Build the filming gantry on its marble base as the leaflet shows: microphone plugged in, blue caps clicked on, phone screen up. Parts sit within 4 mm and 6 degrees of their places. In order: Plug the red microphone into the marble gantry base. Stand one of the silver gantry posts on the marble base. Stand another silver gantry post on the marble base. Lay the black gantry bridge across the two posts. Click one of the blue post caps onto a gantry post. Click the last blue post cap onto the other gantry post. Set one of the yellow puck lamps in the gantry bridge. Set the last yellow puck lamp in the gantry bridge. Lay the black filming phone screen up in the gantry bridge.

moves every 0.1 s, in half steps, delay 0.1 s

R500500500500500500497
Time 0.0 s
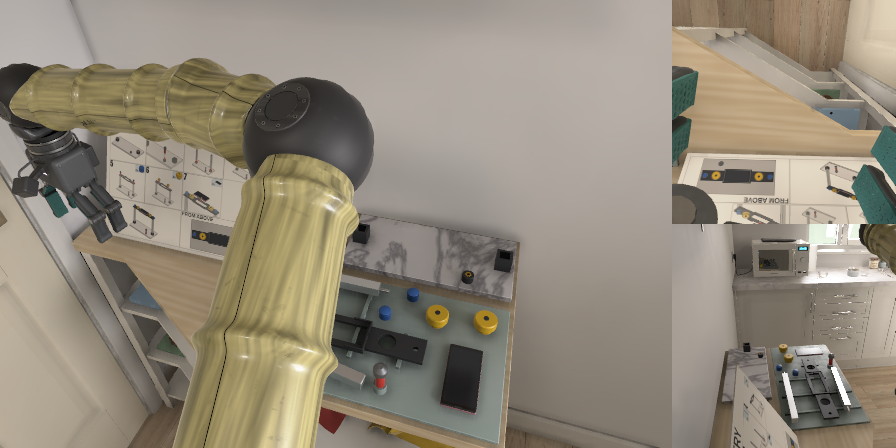C541 R387629406500600500418500557112e488557343

R510502496500502500500
R529506488500504500492
R554510479500506500500
R574516472500508500494
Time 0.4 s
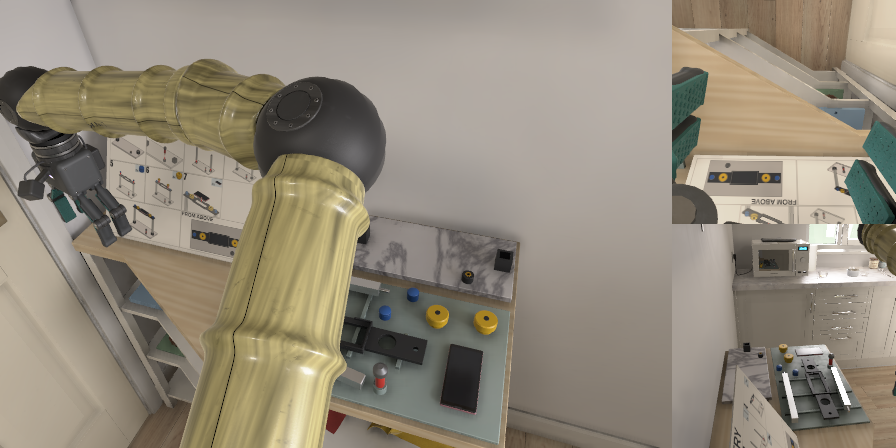C541 R391630404500600500419500558104e491556342

R587520466500512500500
R594520465500512500494
R598520462498512499500
R598522462498512499494
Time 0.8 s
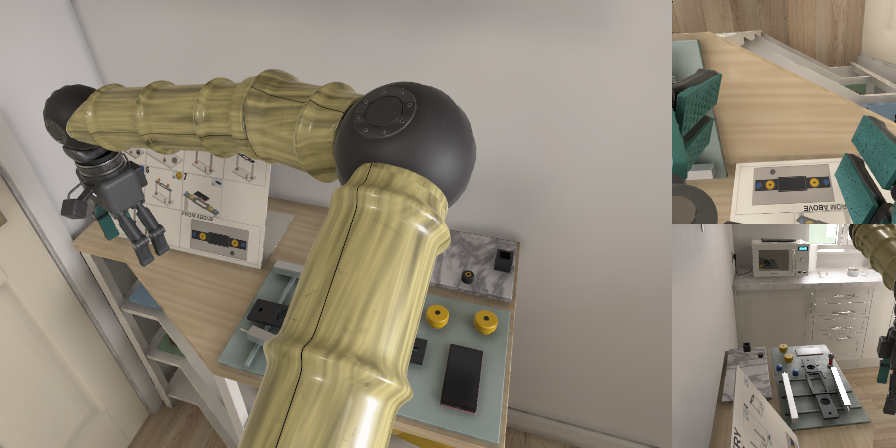C541 R410634397500600501424500565091e508555336

R597522464498512499500e584496454
R599522463498512499494e581494449
R598520462500512500500
R597520464500512500495
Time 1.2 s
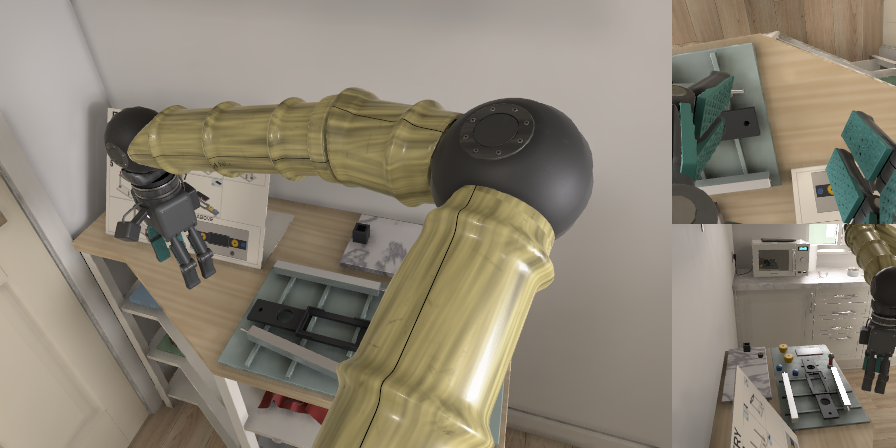C541 R431639389500600501430500571079e527555325

R597522464498512499500
R597522464498512499494
R598522462498512499500
R596520461498512499494
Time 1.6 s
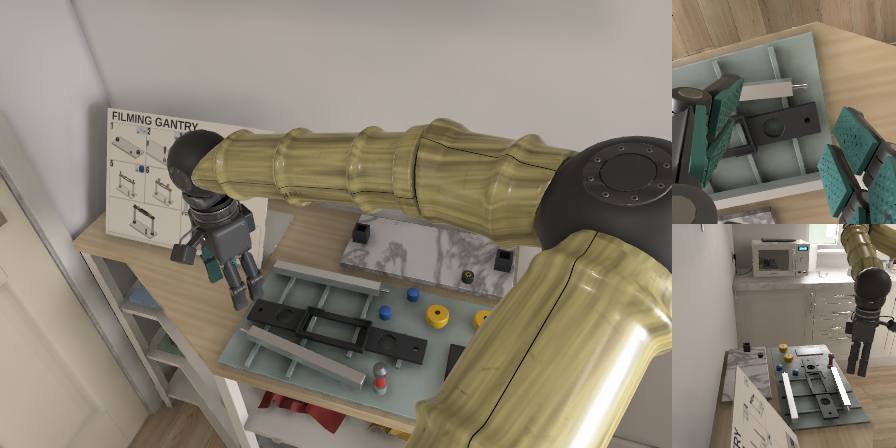C541 R453644380500600501437499577067e544556312

R598522462498514499500
R597522464499514497494
R597522464499512497500
R597520464500512500494
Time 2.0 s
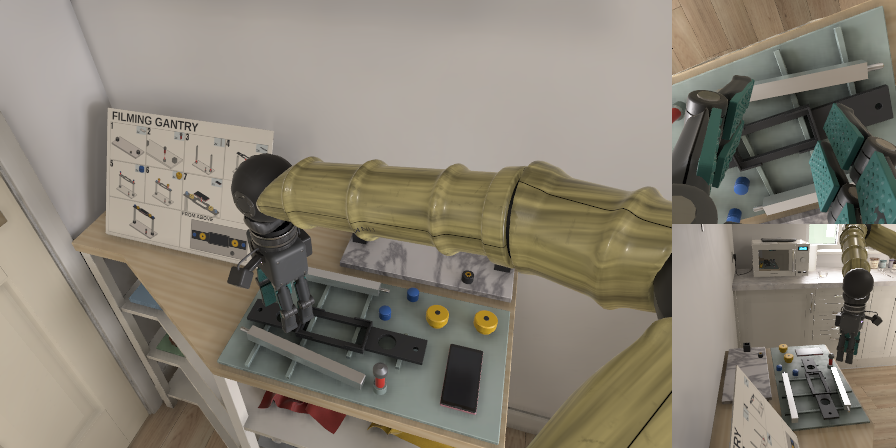C541 R474649372500600500445500583054e559558298

R597522464500512500500
R596522461498512499496
R592520464498512499500
R585518468501510498497
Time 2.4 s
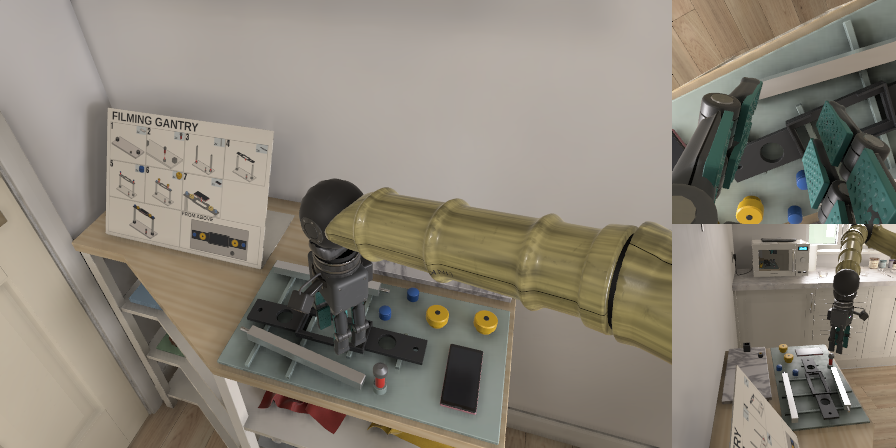C541 R495654364499600500453500588043e571562280

R569516474501508498500
R553512481498508499500
R531506489
R512502496
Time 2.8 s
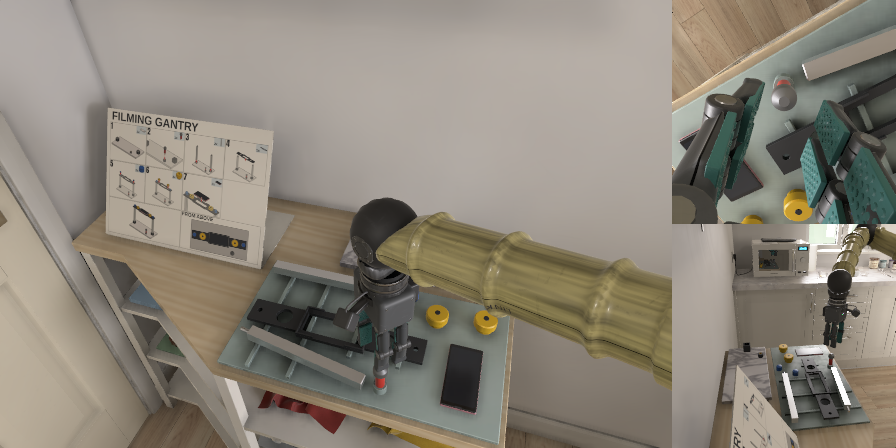C541 R509657358499600500458500591040e578565267

hold
hold
hold
R498502499
R496514500e502510505
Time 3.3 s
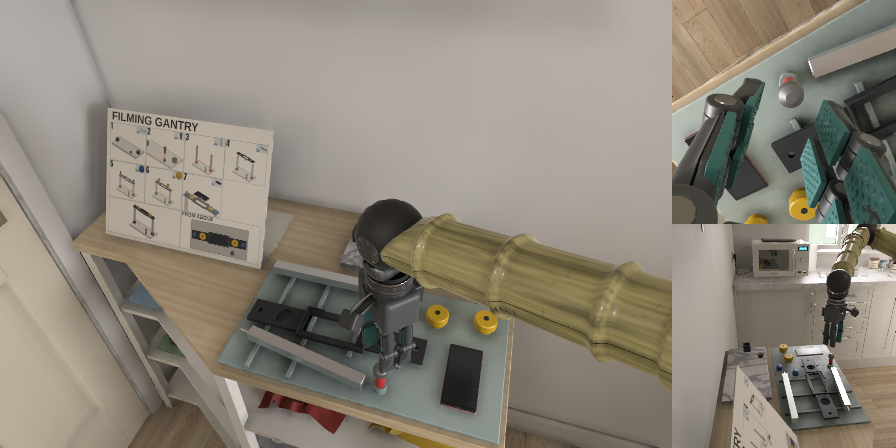C541 R509657358500600500458500591040e578565266

R493530501e504520512
R492544503
R492552503502500501500
R493552501
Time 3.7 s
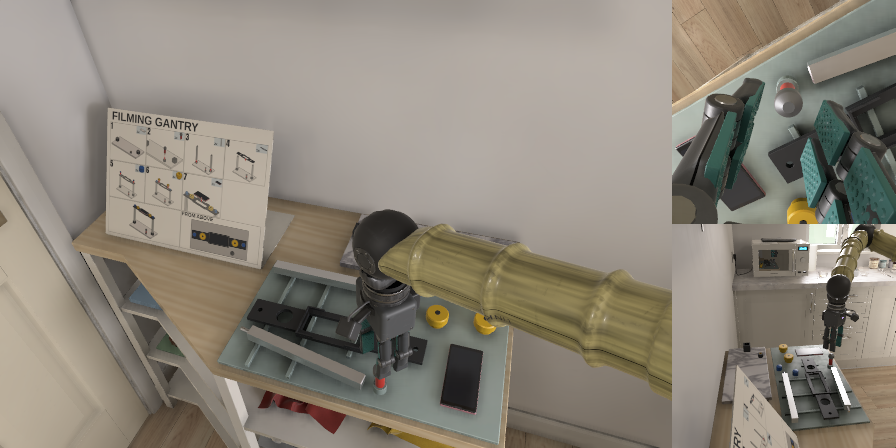C541 R508663358500600500458500591040e579568268

R497546501
R499538502
R499530502
R498518499
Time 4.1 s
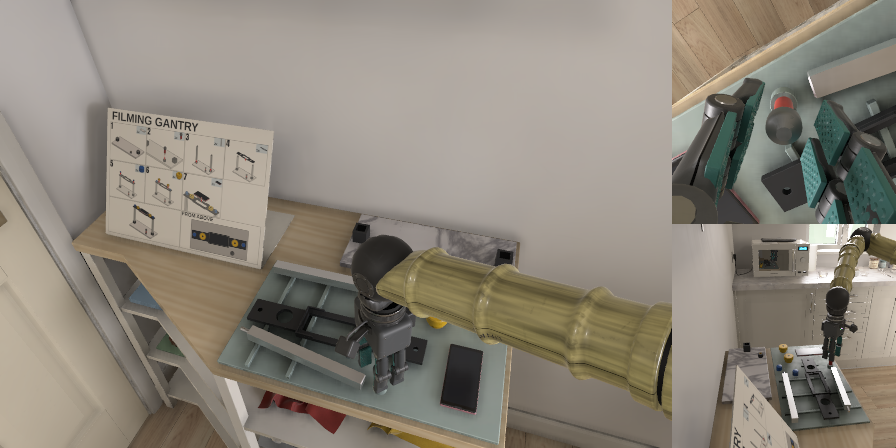C541 R508673359499600500458500591040e579573272

hold
hold
R500498500501500498460
hold
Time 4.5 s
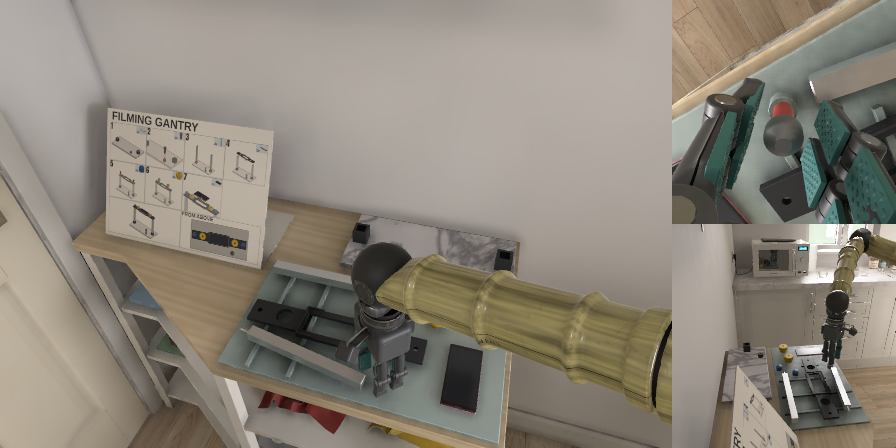C541 R507676358499600500458500591040e579574272

R498500499500500500500
R498500499
hold
hold
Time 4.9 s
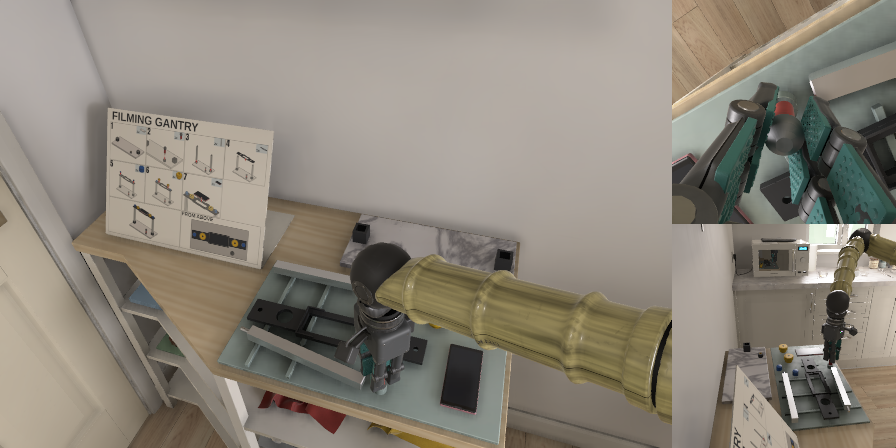C541 R507675358500600501458499591020e579574272

R500482500
R503464503500502500500
R517450522500506500500
R535450542500512500500
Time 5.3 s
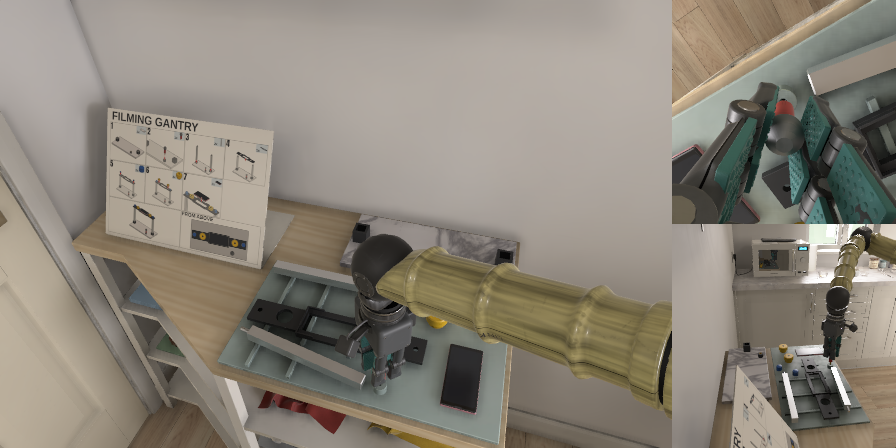C541 R508670359500600501459499591020e579572271

R550462562500516500500e495494507
R561476573500520500500e493504517
R563486578500520500500e492508525
R564492580500520500500
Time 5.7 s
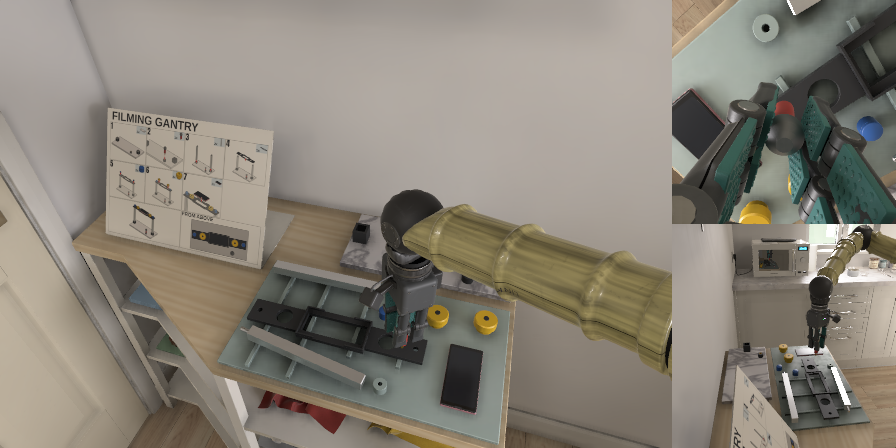C541 R520663373499600500471500596020e578570272

R564498580501522498500
R567500579501522498500
R565500578501520498500
R565500578503520499500
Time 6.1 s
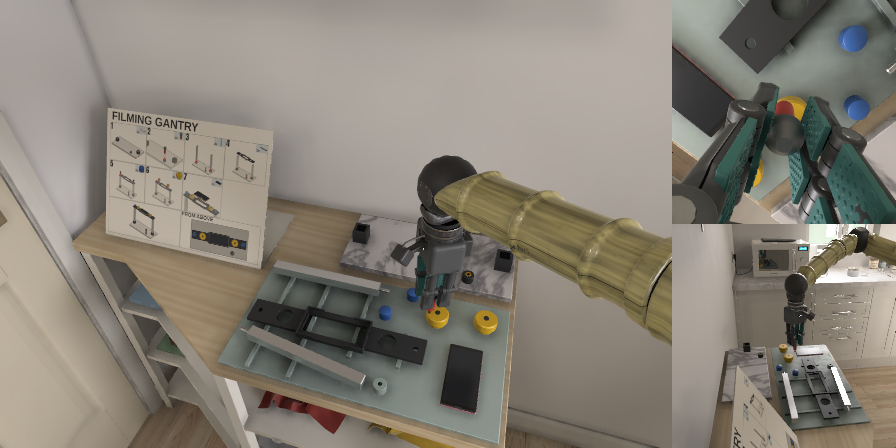C541 R534662390499600499487501599020e575572280

R565502578503522499500
R566502581501522498500
R562508575501520498500
R554512568501518498500
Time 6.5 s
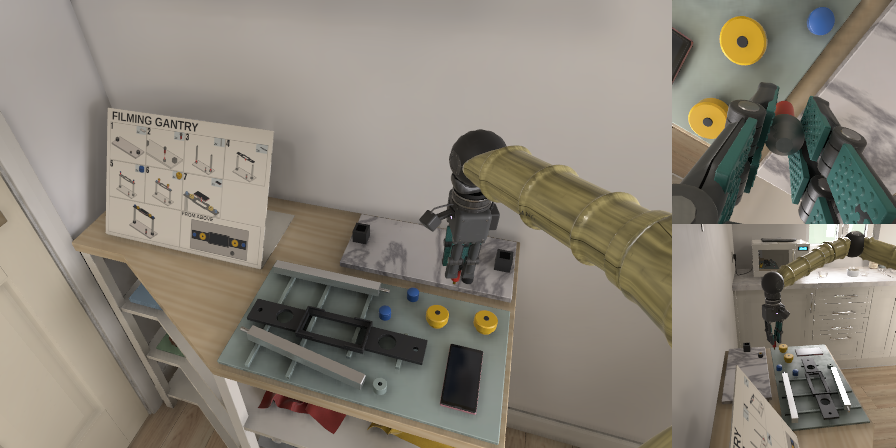C541 R549663407499600499502501600020e570576291

R542514552503514499500
R527512535503508497500
R513508516502504496500
R503502503501502498500
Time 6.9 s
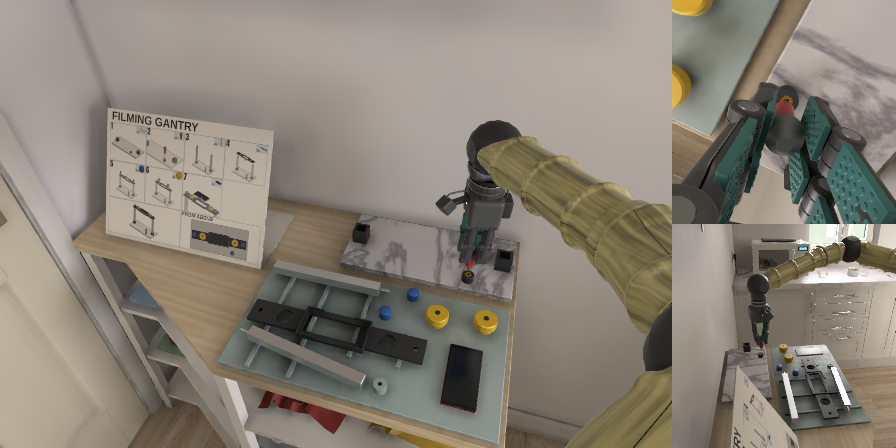C541 R557665416499600500511500599020e566581299

hold
hold
hold
R499504502
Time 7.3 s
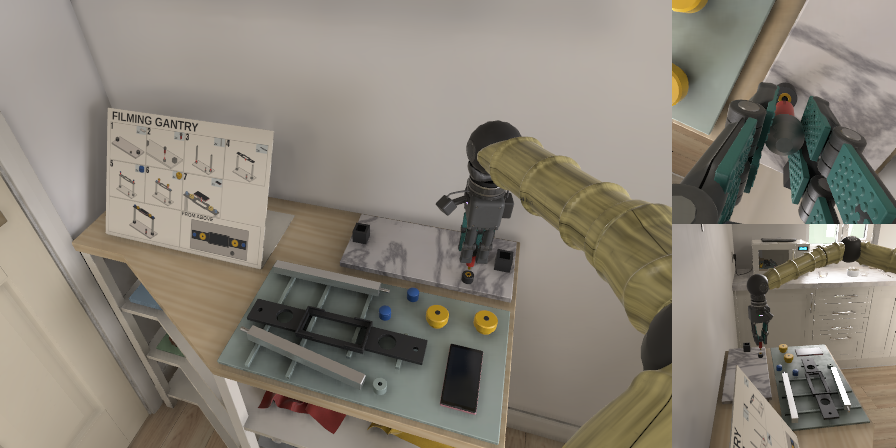C541 R557665416500600500511500599020e566581299

R499508502
R501510503
R502510501
R500510500
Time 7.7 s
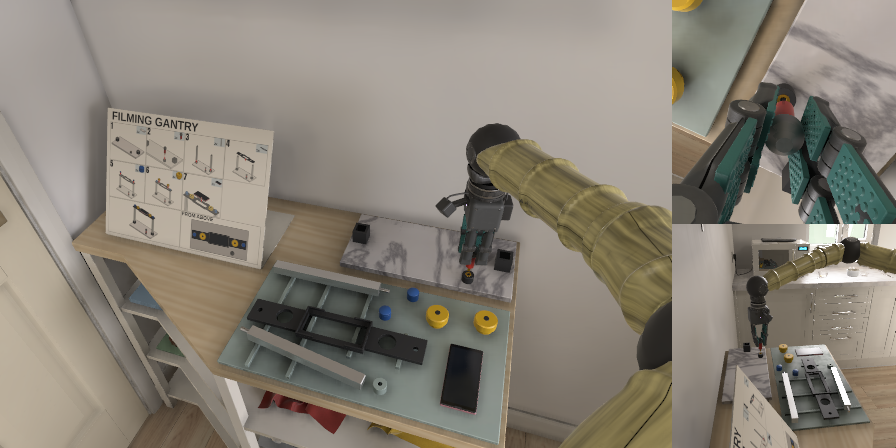C541 R557667417500600500511500599020e566582300

R500510500
R500510500
R498510499
R498508499
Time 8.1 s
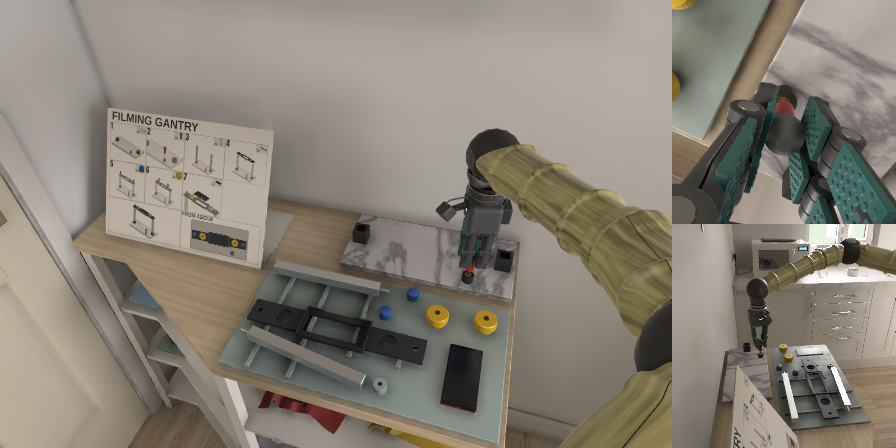C541 R557670417500600500511500599020e566583300

R500508500
R499510502
R497512501
R498510499
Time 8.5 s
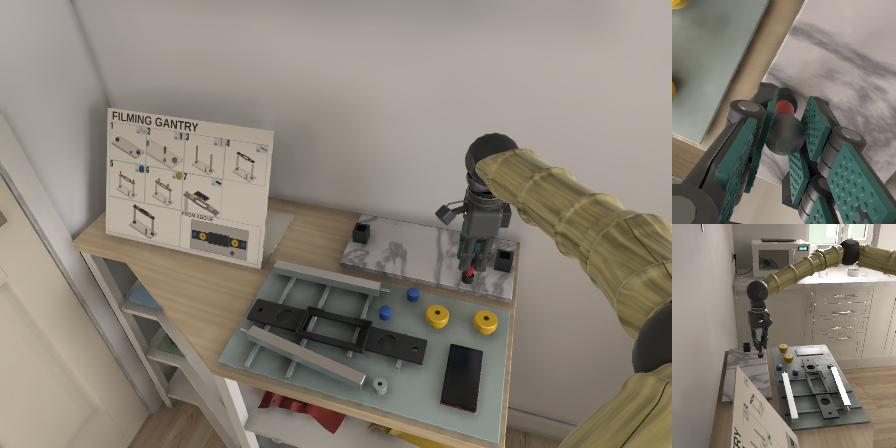C541 R557672417500600500511500599020e566584300

R500510500
R500510500
R500514500
R500520500
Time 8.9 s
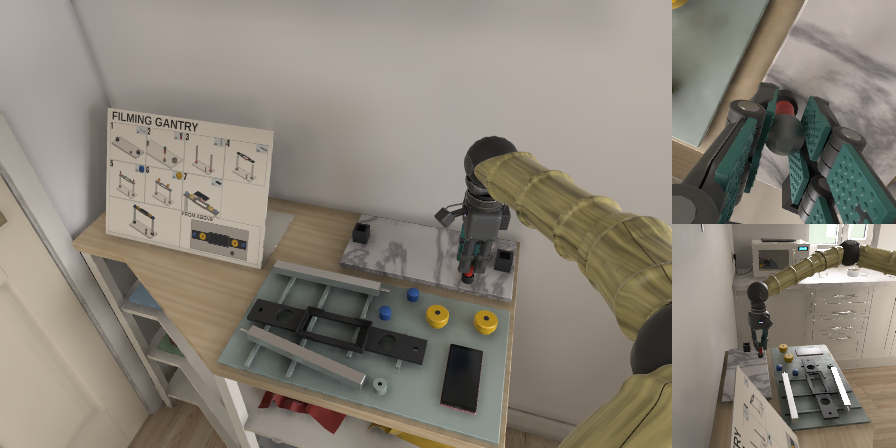C541 R557673417500600501511499599020e566585301

R500524500
R500528500
R500532500
R501504503500500500500
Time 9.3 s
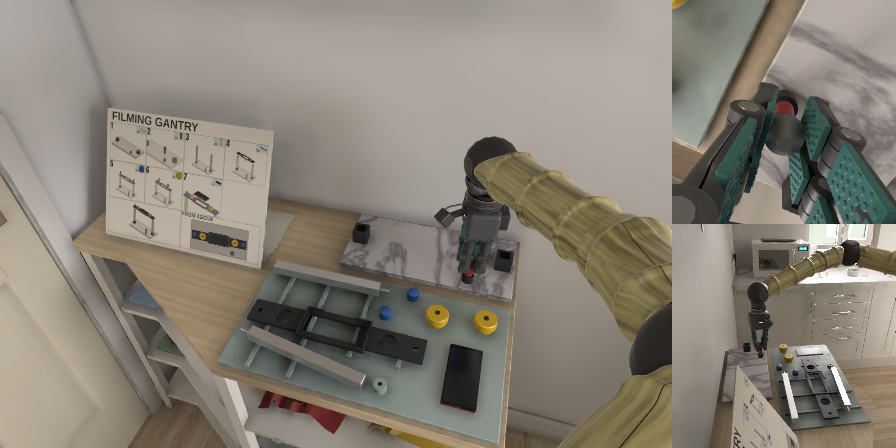C541 R557673417500600501511499599020e566585301

R501502503
hold
hold
hold
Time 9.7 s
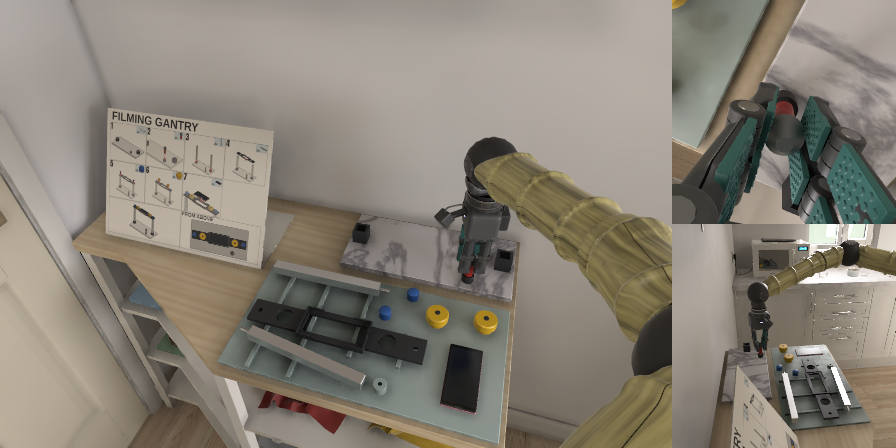C541 R557673417500600501511499599020e566585300

hold
R500500500
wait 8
R500500500500500500518
hold
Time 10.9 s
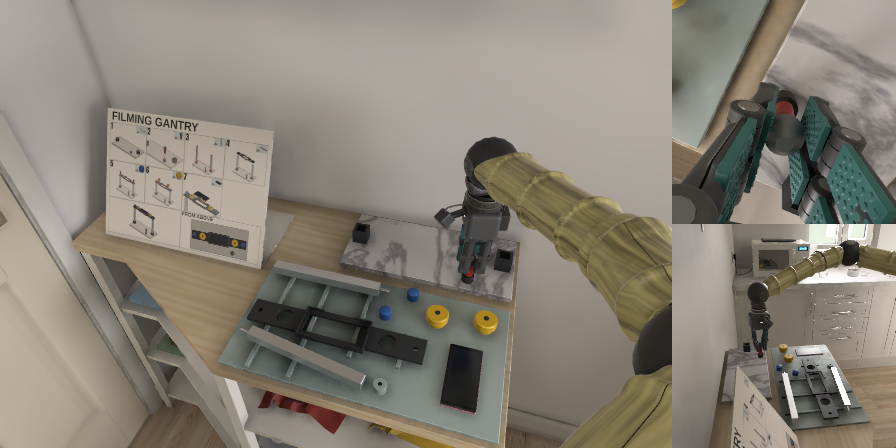C541 R557673417500600501511499599020e566585300

hold
hold
R498494499
R500476500498500499500
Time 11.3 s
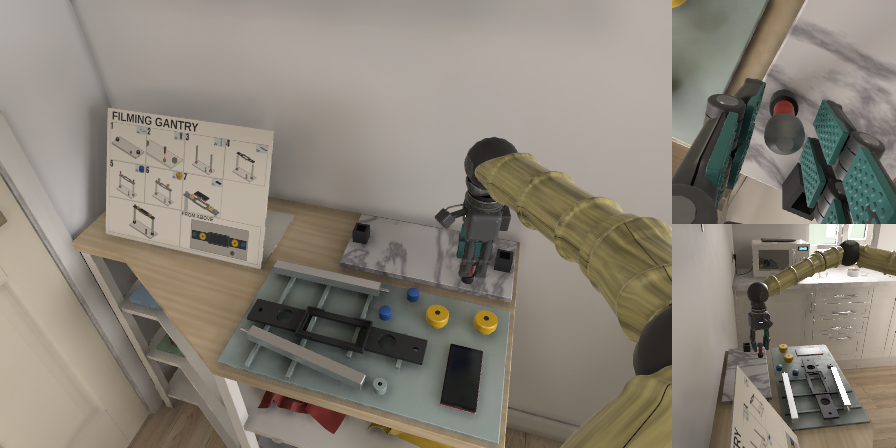C541 R557673417500600501511499599038e566585300

R494460498
R473450487499502497500
R450452473498506495500
R428474460497508492500
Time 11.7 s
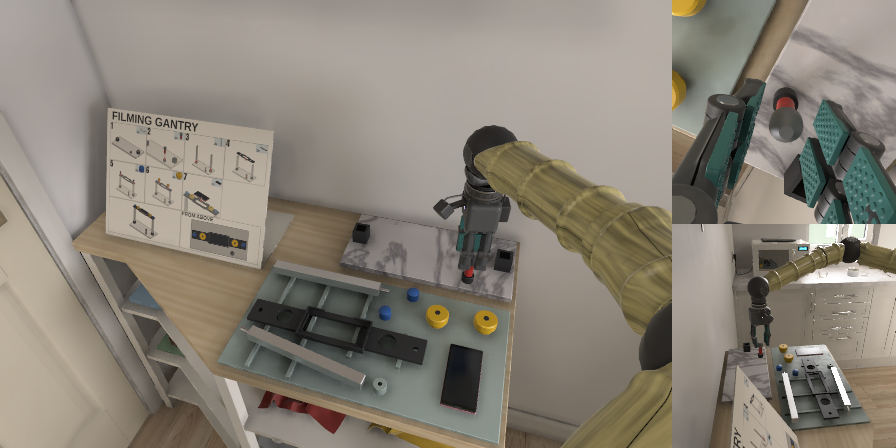C541 R555666415501600500512500599039e566580299

R412498451497510492500
R403508447497512492500
R403506445497512490500
R403508445496512490500
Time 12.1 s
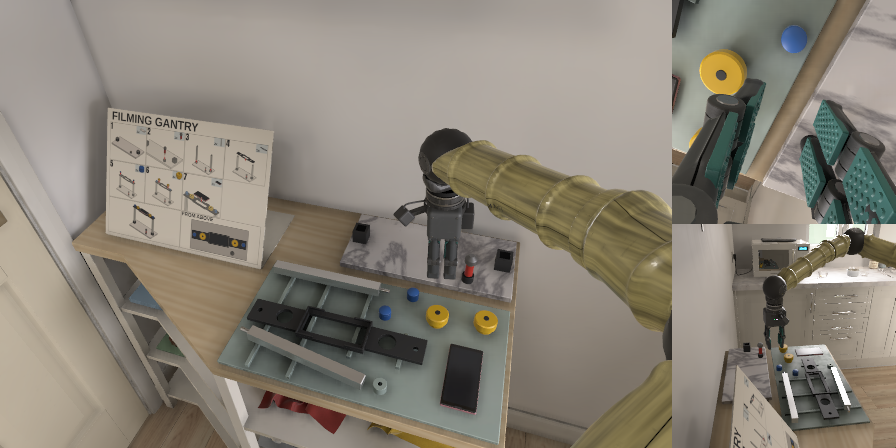C541 R537663406507600498519500598039e565571296

R401508447495512491500
R403508447495512491500
R403508447497512492497
R403506447497512492500
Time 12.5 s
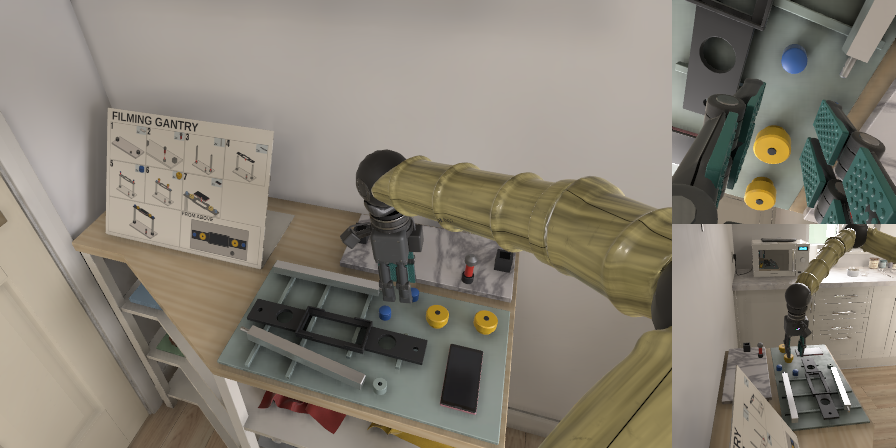C541 R516665394514599495528501596039e561564299

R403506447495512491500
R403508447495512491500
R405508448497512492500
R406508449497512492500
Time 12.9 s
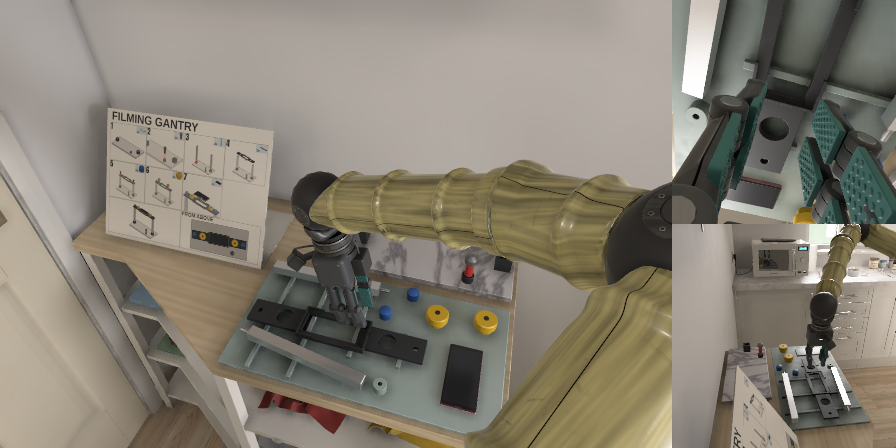C541 R496667383520597491537501593035e552558305

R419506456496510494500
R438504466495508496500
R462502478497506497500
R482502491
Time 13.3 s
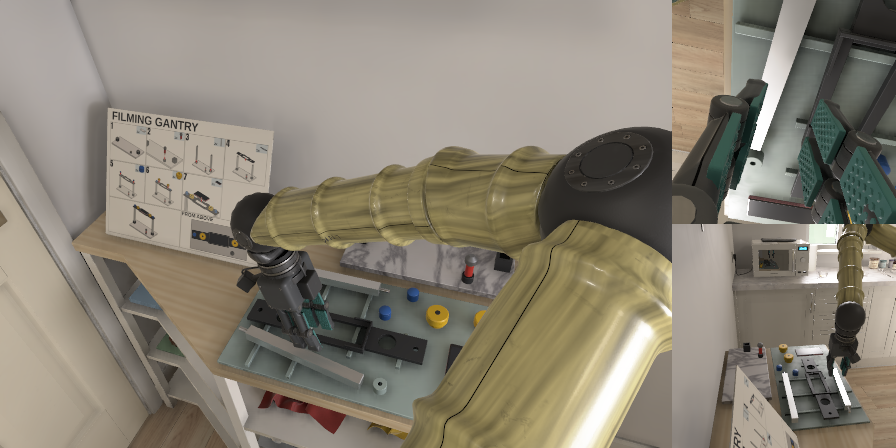C541 R478668374525596487543500590036e543553312

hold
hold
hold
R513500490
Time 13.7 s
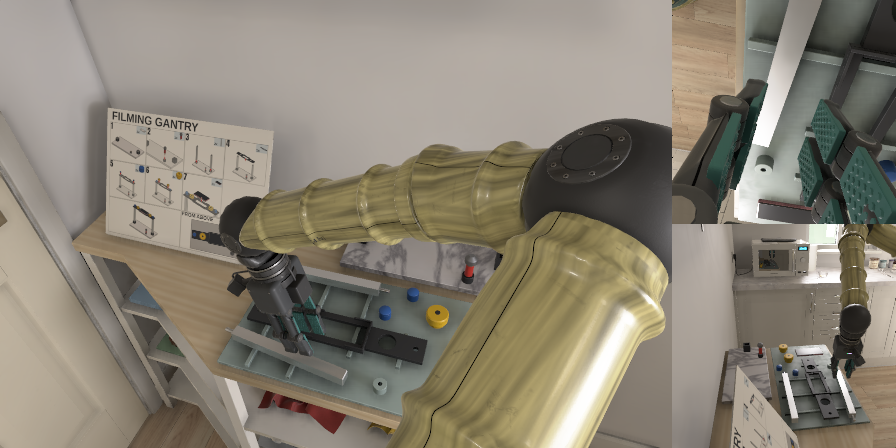C541 R476668373525596487545501590036e541553313

R528500479499500497500
R545500469498500495500
R554504464497500492500
R543516470e524506479
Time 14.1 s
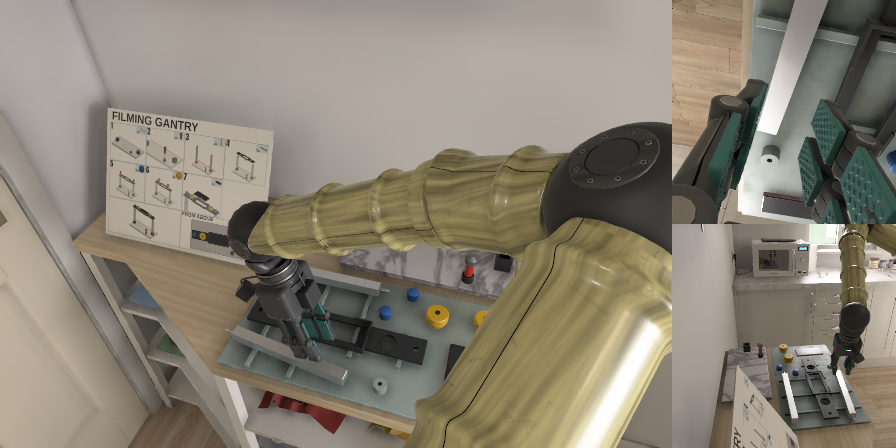C541 R482668369527595486545500589036e545552310

R525530480499500497500
R512542492499500497500
R503544499
R497540501
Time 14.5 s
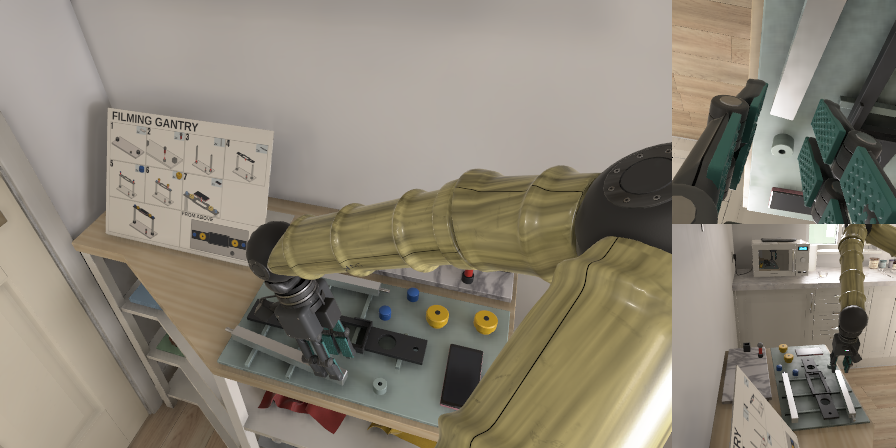C541 R488674364530594485545500590036e548554308

R500532500
R501518498
hold
hold
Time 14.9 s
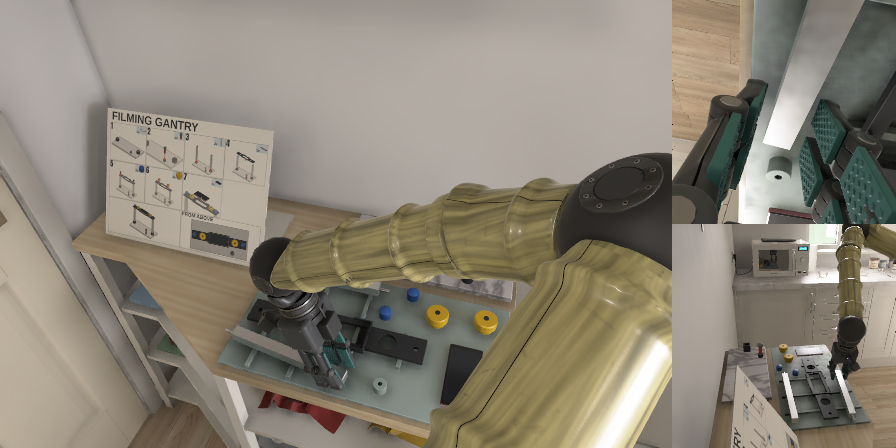C541 R488681364530594485545500589036e547558311

R499498502500500500464
hold
R500500500
hold
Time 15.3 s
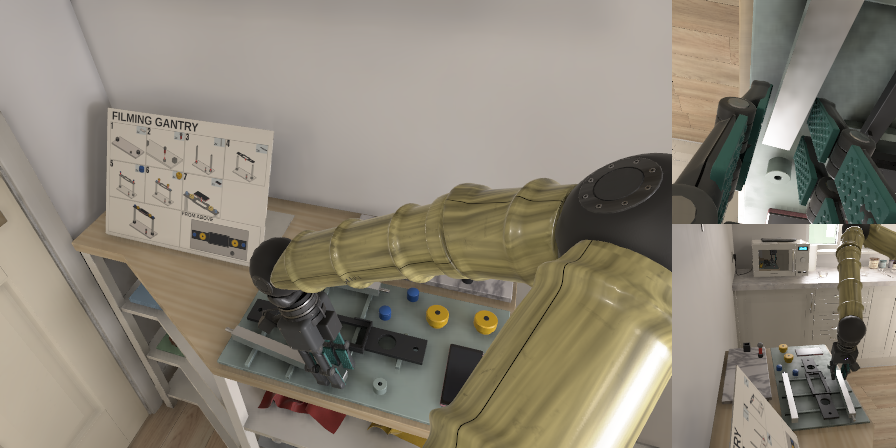C541 R488681364530594485545500589019e547558311

hold
hold
R498500499500500500515
hold
hold
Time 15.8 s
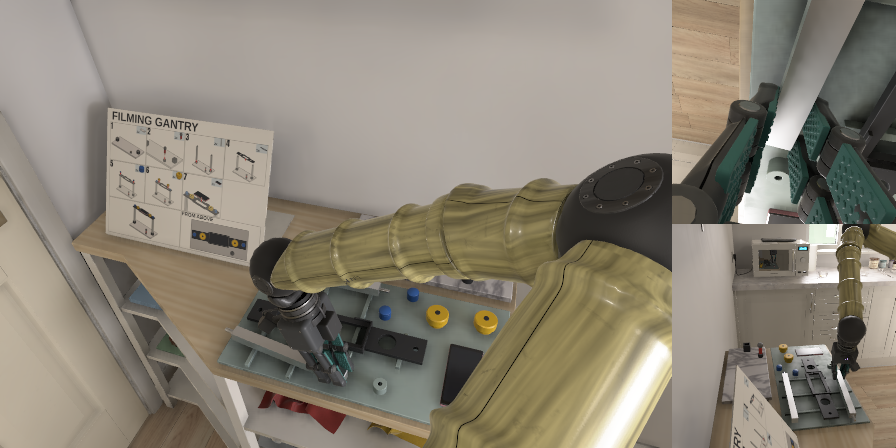C541 R488681364530594485545500589020e548558311

hold
R500492500
R500478500
R500462500
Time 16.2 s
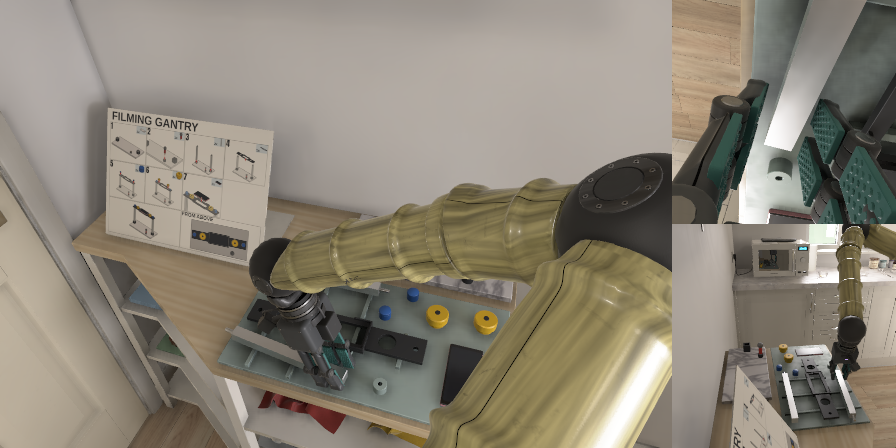C541 R488681364530594485545500589035e547558310

R500448500
R500448500
R500458500
R498474499
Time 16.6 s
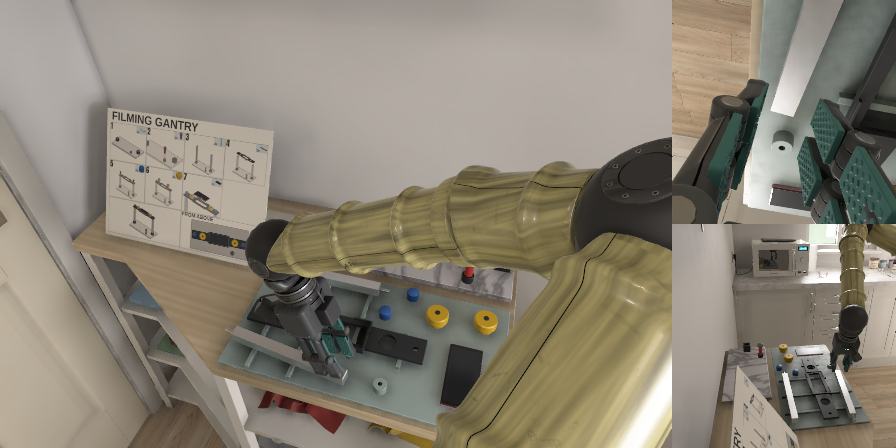C541 R488671364530594485545500590035e548552306

R500488500
R500498500
hold
hold
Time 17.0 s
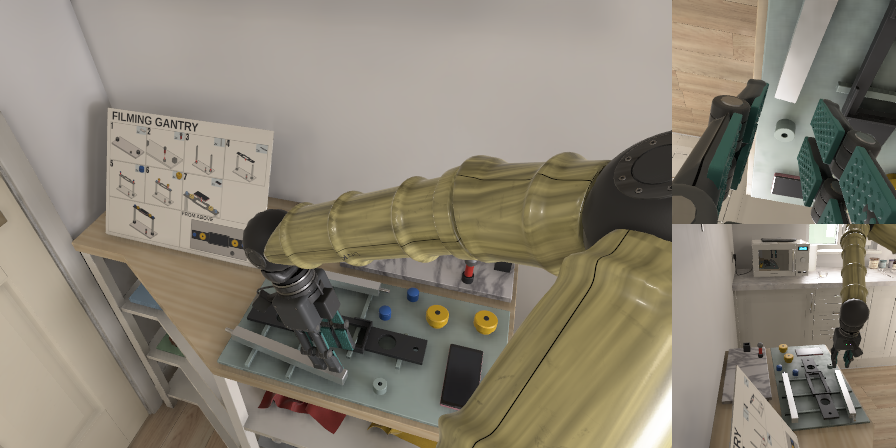C541 R488668364530594485545500589035e548550305

R487500505
R471500512
R452500522
R439498527500498500500
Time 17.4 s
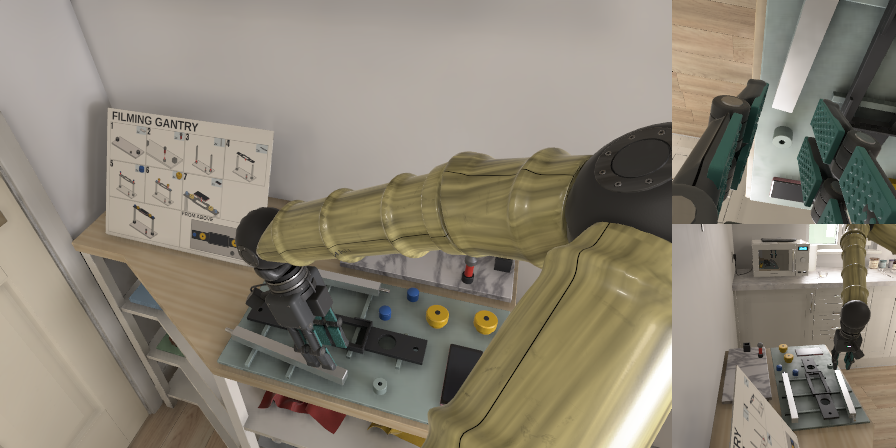C541 R484668366530594485545500589035e546550307

R434498529
R439498527
R452500522
R468500515503500499500
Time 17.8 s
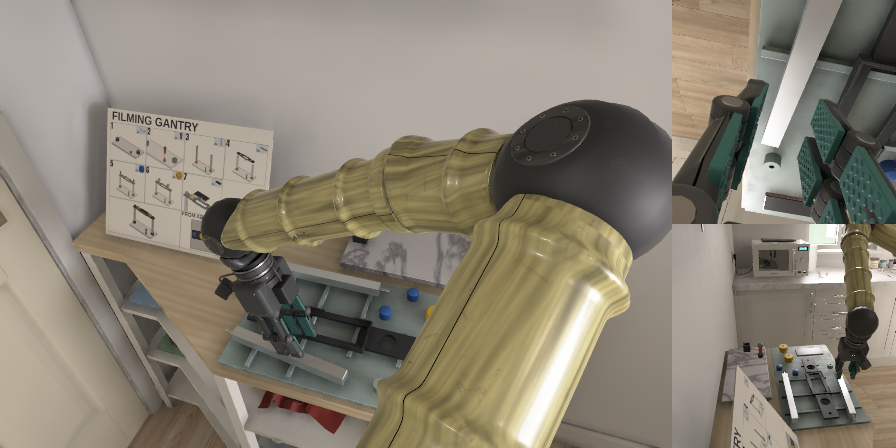C541 R471667372530594485544500590035e536551317

R484500507
hold
hold
hold
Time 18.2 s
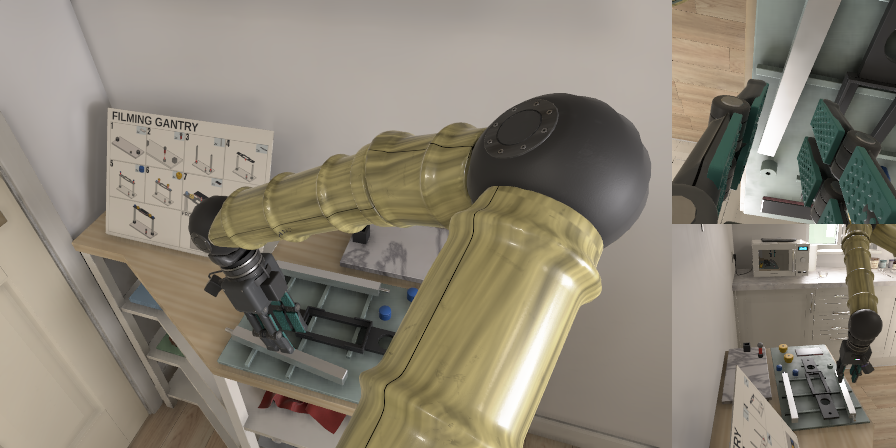C541 R468667373531594486544499590035e533551319

R499516502499500502500e507518505
R498534504
R501548503
R499548502
